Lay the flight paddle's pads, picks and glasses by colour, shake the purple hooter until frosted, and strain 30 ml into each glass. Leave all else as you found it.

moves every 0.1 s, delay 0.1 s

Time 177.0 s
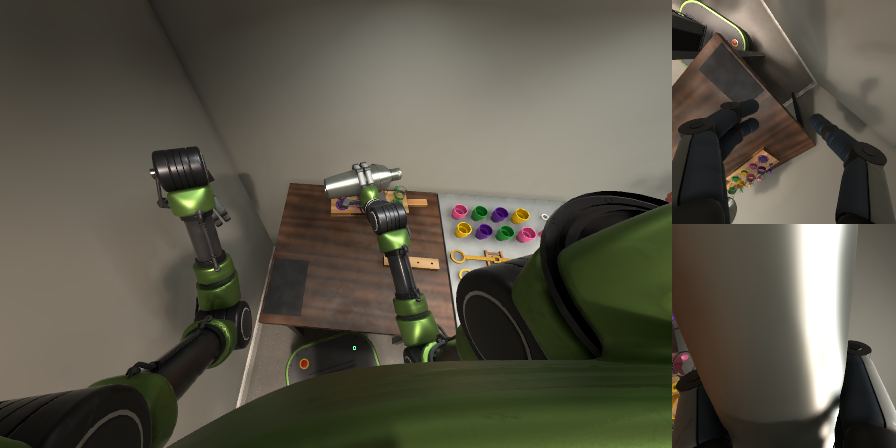C559 R510648383467500595500400500035t500464643i512516643m488517643e553655251 L419640342500600500434499575056t500537646i512465646m488465646e439647270 E485560

R548499516499511500500
R645499540499532500500
R668499537500537500500
R574499513500517500500
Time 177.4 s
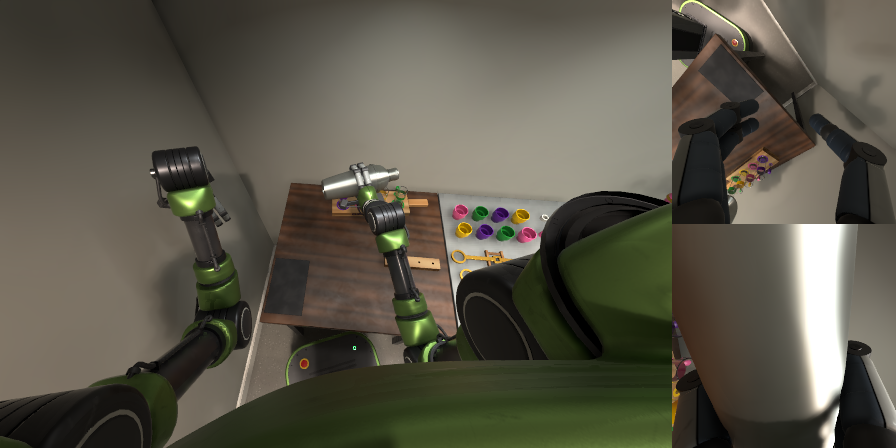C559 R523648386477500597500400500035t500464643i512516643m488517643e554655251 L419641342500600500434500575056t500537646i512465646m488465646e440647270 E485560

R460499493500492500500
R416498486499483500500
R436498488
hold
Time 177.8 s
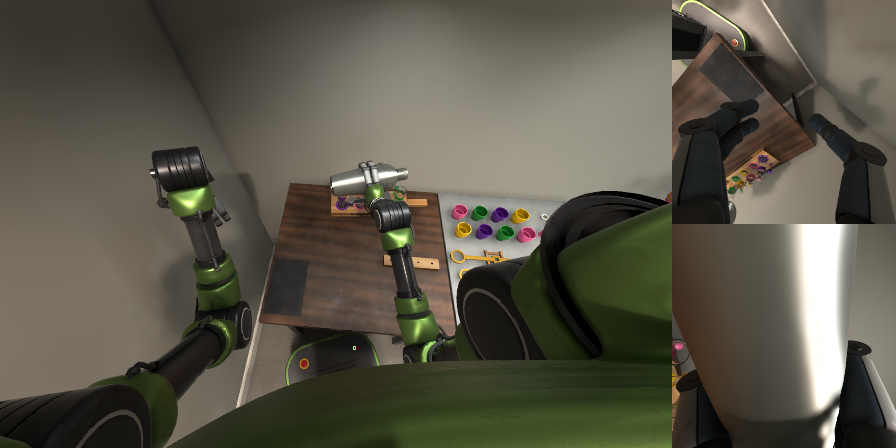C559 R520649386475500597500400500035t500464643i512516643m488517643e553655251 L419640342500600500434499575056t500537646i512465646m488465646e439647270 E485560

R493498497500498500500
R500498499
hold
hold
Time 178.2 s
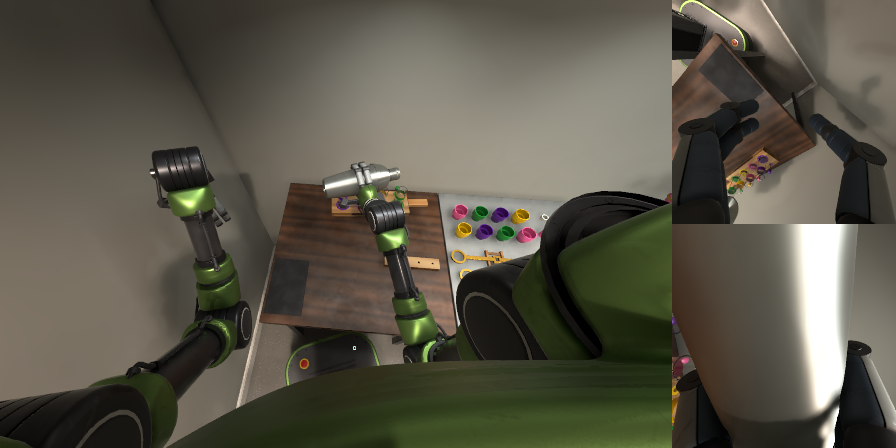C559 R516648385473500596500400500035t500464643i512516643m488517643e553655252 L419641342500600500434499575056t500537646i512465646m488465646e439647270 E485560

R438498473499485500500
R397498456499475500500
R451498477499488500500
R554499517500513499500
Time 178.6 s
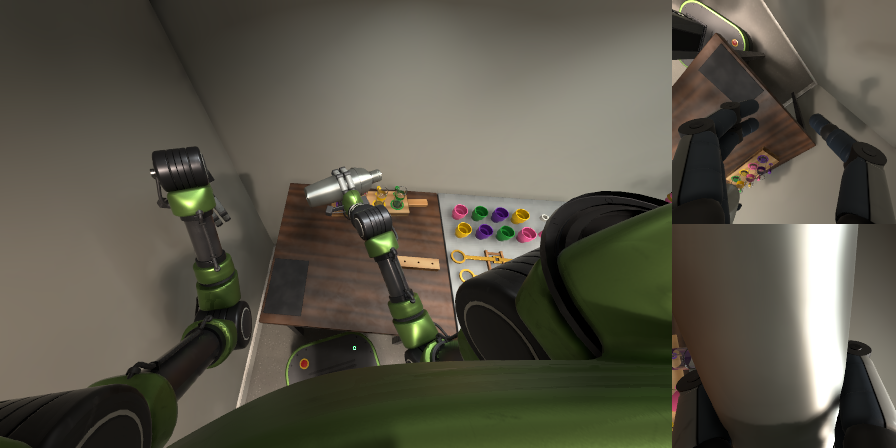C559 R497648378458500591500400500035t500464643i512516643m488517643e555655251 L419641342500600500434499575056t500537646i512465646m488465646e439647270 E485560

R645499541500533499500
R667500537500538500500
R574499513499517500500
R452499489499490500500
